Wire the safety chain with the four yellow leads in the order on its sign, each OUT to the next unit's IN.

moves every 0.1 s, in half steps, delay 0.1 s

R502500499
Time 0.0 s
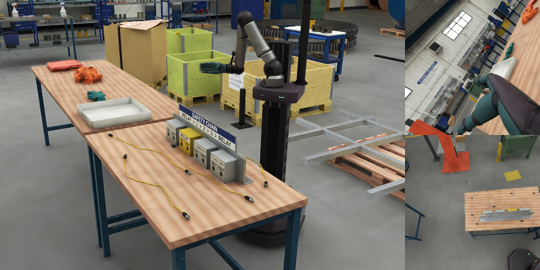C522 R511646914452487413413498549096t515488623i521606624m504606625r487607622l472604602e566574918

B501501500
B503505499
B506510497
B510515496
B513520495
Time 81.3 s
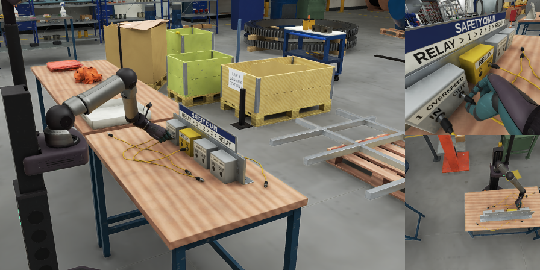C522 R452718789542575552576502435005t515533624i517560625m506545562r489543556l478541551e413617719

R523494523
R521494519t503524491
hold
hold
hold
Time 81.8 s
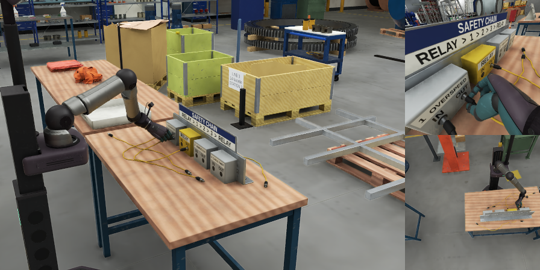C522 R454718790542575551576502435005t513533623i517560625m506545562r489543556l478541551e413618720

R508498508
R503498503
R500498496
R496498491
hold
hold
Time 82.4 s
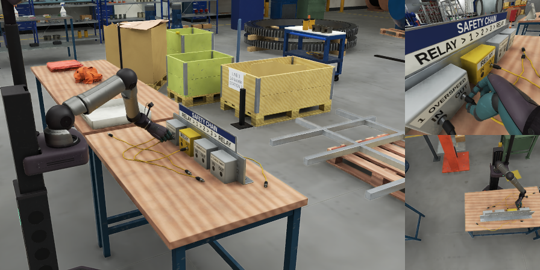C522 R453718790542575551576502435005t514533624i517560625m506545562r489543556l478541551e413618719

R498496494
hold
hold
hold
Rt501513496i501487495
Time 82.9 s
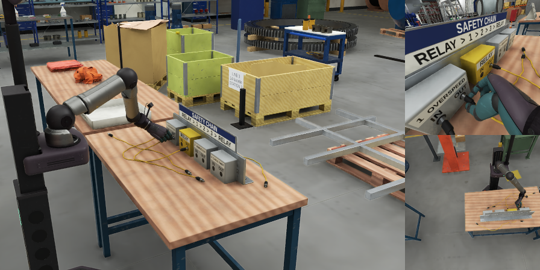C522 R453718790542575552576502436005t515532624i518559625m506545562r489543556l478541551e413617719

Rt500499500i499500500
Rt500498500i500502500
Rt500496500i500504500
Rt500490500i500510500m500499503r500499502l500499501
Rt500484500i499517500m500499507r501497503l501497503
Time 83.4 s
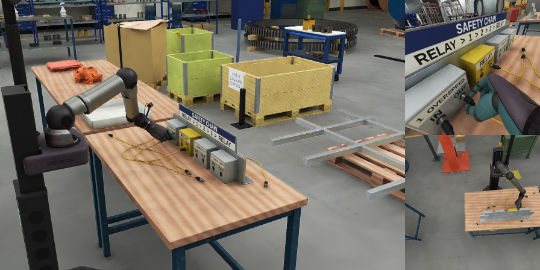C522 R453718789542575552577502436010t515529624i518563625m506545563r489543556l478541551e413617719

Rt500488500i498513500m500499508r500498506l501498505
Rt500494500m500499507r500499504
Rm500500505
Rr500500502l500501503
Rr500500502l500500504
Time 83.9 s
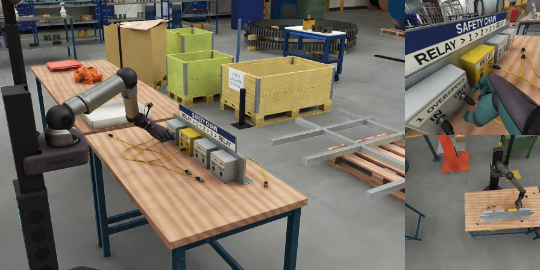C522 R453718789542575552577502436030t515515624i516578626m506543573r490540561l479539556e413617719

Rm500500501r500500502l500500503
R494492496500502500500r500500502
R485480491500506500500r500500502
R474460479500514500500r500500502
R461440460500524500500
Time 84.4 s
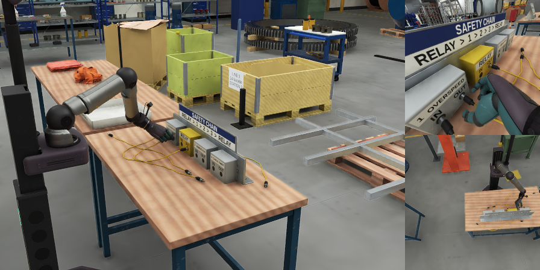C522 R452717789542575551576502435030t515515624i516578626m506543574r490540565l478539559e413616719

R464432439502534499500
R476438417502544499500
R501454400500550500500
R523474386500552500500
R541488376500554500500
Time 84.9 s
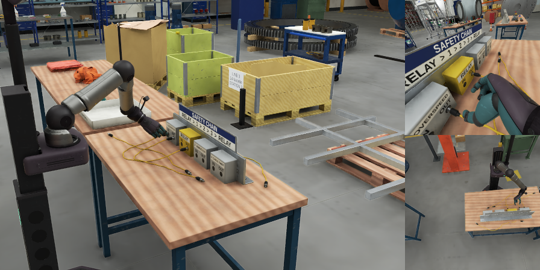C522 R448706776554574540558502419030t515515624i516578626m506543574r490540566l478539559e411608716

R552500372500554500500
R558502369500554500500
R559504368500554500500
R559506368500554500500
R559506368500554500500
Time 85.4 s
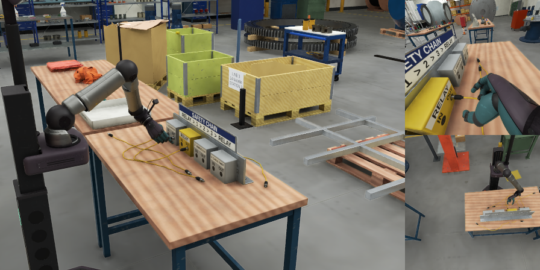C522 R459706751564574519527502404030t515515624i516578626m506543574r490540566l478539559e415606708

R560506370500554500500e537512449
R562506369499554498500e538514447
R562508369499554498500
R562508369499554498500
R562508369500554500500
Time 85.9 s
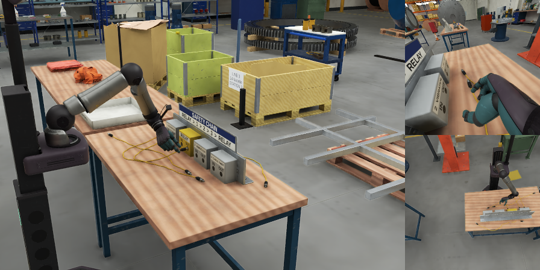C522 R471708726567574496492502400030t515515624i516578626m506543574r490540566l478539559e422607699

R562506369502554499500
R561508372502554499500
R559512377502552499500
R552520393500548500500
R541526413500542500500
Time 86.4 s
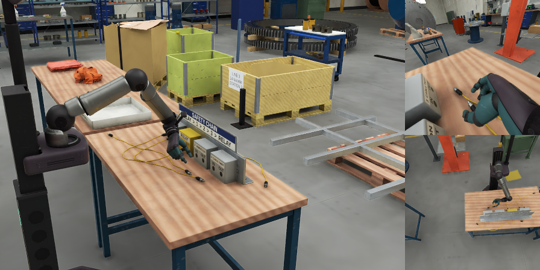C522 R482710702562574473458503409030t515515624i516578626m506543574r490540566l478539559e428611688

R529530440500532500500
R517530464500522500500
R507526482500514500500
R501522493500510500500
R501514497
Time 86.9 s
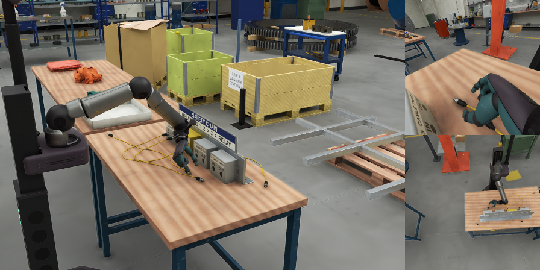C522 R487715692556574462442502419030t515515624i516578626m506543574r490540566l478539559e432619685

R499510498
R499506498
hold
hold
hold
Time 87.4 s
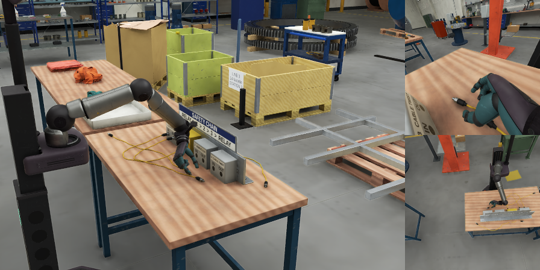C522 R487717691555574461440503420030t515515624i516578626m506543574r490540566l478539559e433621685

R507508491t500505500i499495500
R516516482500502500500
R530530472i500495500
R534538468t500504500i500494500
R531542472499502498500i500494500
R523540477t500503500i500494500
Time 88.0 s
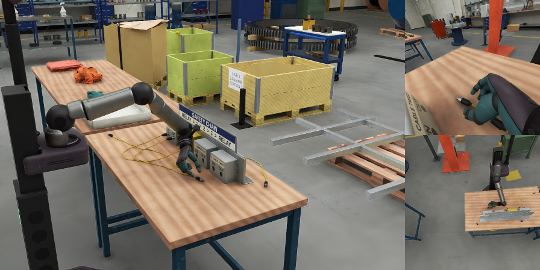C522 R491722688555574461439502420021t515521624i515571626m506543574r490540566l478539559e434625684

R512528486t500504500i500494500
R505516491t500504500i500494500
Rt500504500i501494500
Rt500504500i501493500
Rt500504500i501494500
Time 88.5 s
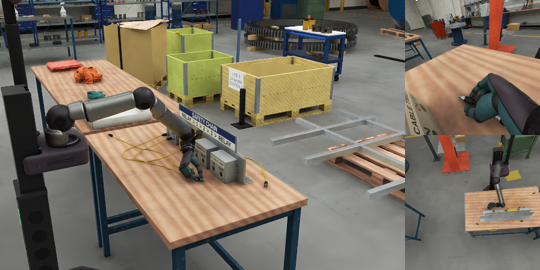C522 R494726686555573460439503421011t515526624i516562626m506543574r490540566l478539559e435630684

Rt500504500i501493500
Rt500504500i501493499
Rt500503499i500494498
Rt500511497i501489495m500500498r500500498l501500498
Rt501512496m500500497r500500497
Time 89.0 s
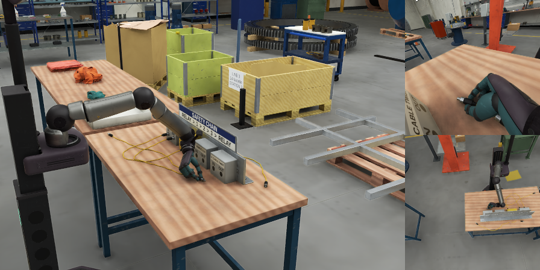C522 R494726686555573460439503421006t515528625i516556626m506543574r490540566l478539559e435630684

Rt501510497i502492497m500500497l501501497
Rt501509498m500500497r500500497
Rm500500497r500500497l501500498
Rm500500497l500500498
Rm500500497r500500497l500500498
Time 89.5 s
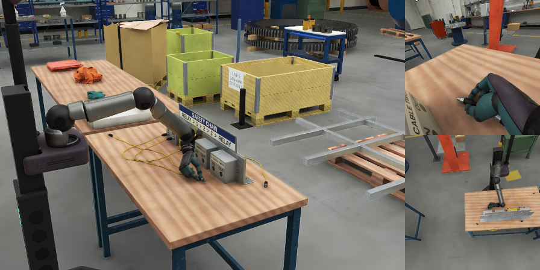C522 R494726686555573460439503421005t515530624i517556625m506543569r490540561l479540555e435630684

hold
R497496499m500500497r500501497l500501498
R491484495500496500500
R486468493500490500500i500492497m500500497r500501498l500501498
R473442492500480500500
R462424497501470502500
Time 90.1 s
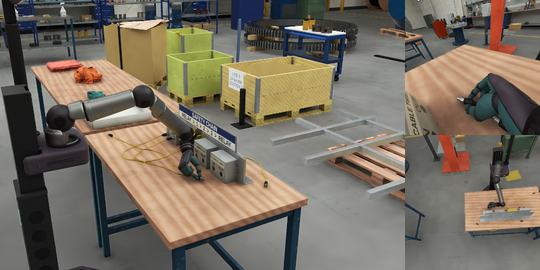C522 R493724685556573462441503419005t515530624i516556625m506544564r490541557l478541552e435628684

R454422509501460502500m500501499r500501499l500501499
R449434524499454503500t502511497i502490496
R452456540499450503500t501509498i501492498m500501499r499501499
R453474553498448501500t502510497i502491497r499501499
R455486563498448501500t501509498i501492497
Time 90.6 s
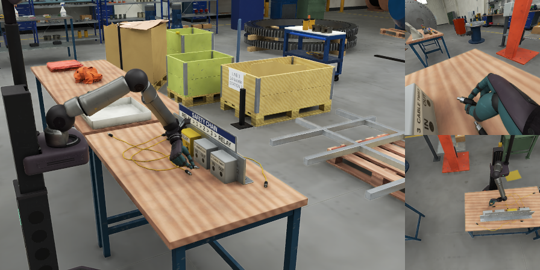C522 R485712689564574478465502406006t515530624i516556626m506545563r490542556l478542551e430610680

R456492566498448501500i501491497r500501500
R457494568499448503500
R457494568499448503500t502508498
R457496568499446503500
R457496568499446503500
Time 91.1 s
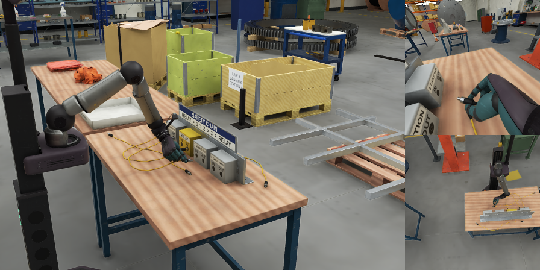C522 R477710703567575500499501400006t515530624i516556626m506545563r490543556l478542551e425602684

R461500567501446502500
R467502566501448502500e489488509
R481510562501450502500
R495518561498452501500
R516528552498458501500
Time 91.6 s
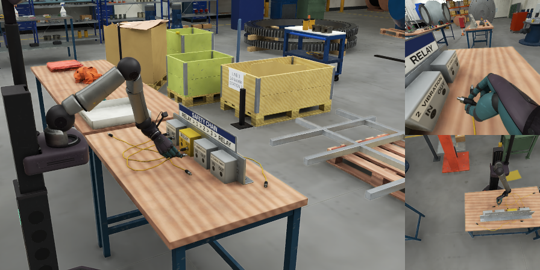C522 R471711717562575522532501405006t515530624i516556626m506545563r490543556l478542551e422599687

R527534543498464501500
R532532530500474500500
R530526520500482500500t501509497
R522518510500488500500t501508498
R516512506
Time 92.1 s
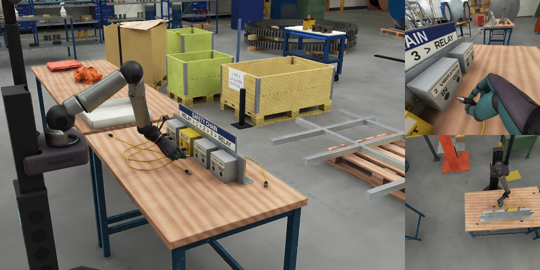C522 R476717725556576533551500414006t515530624i516556626m506545563r490543556l478542551e424603689

R510506502
R505504502502498499500
hold
hold
R499500498
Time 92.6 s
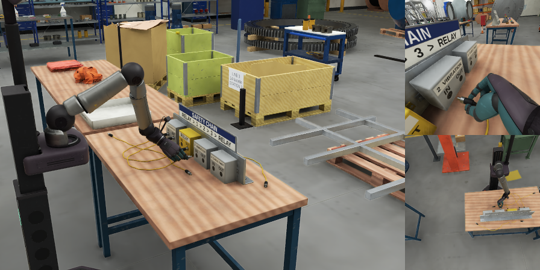C522 R477718726556576535553500415006t515530624i516556626m506545563r490543556l478542551e425605689

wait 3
R510498502
R518498507
R529498512
R531498513
R526498511
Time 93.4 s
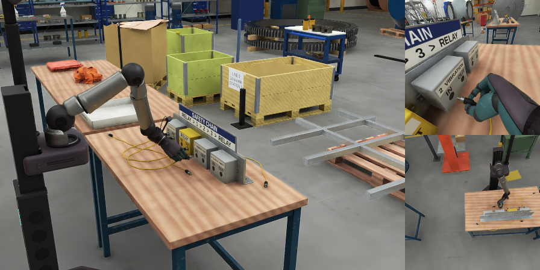C522 R480719727556576535553500415006t515530624i516556626m506545563r490543556l478542551e425605689

R521498508
R513498505
R509498505
R505498502
R505498502
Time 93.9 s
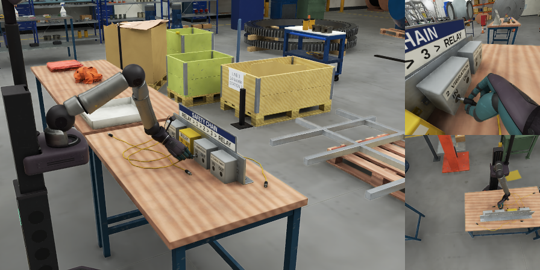C522 R484719729556576535553500415006t515530624i516556626m506545563r490543556l478542551e426607689

hold
Rt502511497i502490496
Rt502513496i502488495
Rt503515496i503486495
Rt503516495i503484494
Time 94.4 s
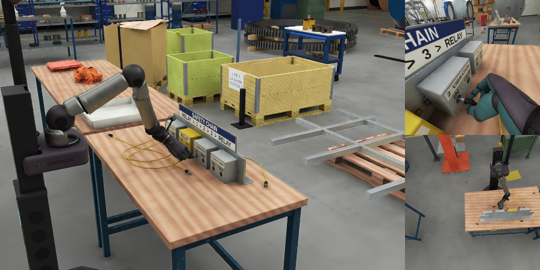C522 R484719729556576535553500415005t514530624i516556625m506545563r490543556l478542551e426607689

Rt503518494i503482492
Ri502481492
Rt504518494
hold
hold
